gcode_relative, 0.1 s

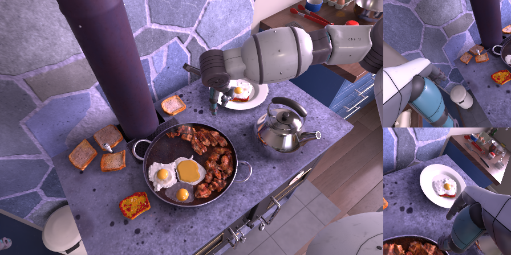R 742 -206 134, -6 20 -98, 29 -94 -21, 28, tips 21 24 154, 22 91 155, 8 54 93. L 515 481 334, 0 0 -100, -100 0 0, 119, tips 21 14 152, 30 -130 154, 6 -130 154. Base. Camera 268 185 839, 52 -28 -80, -56 -82 -7

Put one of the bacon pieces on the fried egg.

T1 G91 G1 X-10.4 Y20.7 Z-1.7 A-1.6 B-0.5 C-2.6 S26.4
T1 M100 (thumb) 0.0 -1.8 0.4
T1 M100 (index) 0.0 2.7 0.5
